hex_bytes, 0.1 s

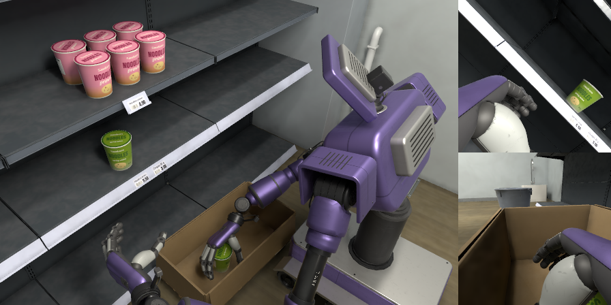R 27 1634 1085, 14 78 -61, -90 -15 -40, 140, tips 27 -1 217, 37 165 219, 7 165 219, -22 166 213, -48 166 187. L -297 1101 881, 16 13 98, 99 1 -16, 140, tips 26 1 217, 37 -165 220, 7 -165 219, -22 -166 213, -48 -165 188. Camera 1735, 2 63 78, 100 -3 0

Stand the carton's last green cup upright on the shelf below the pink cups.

8008008008008008002B680080080080080080080080080080080080080D7D08098008008008008008002AA800800800800800800800800800800800800800800800
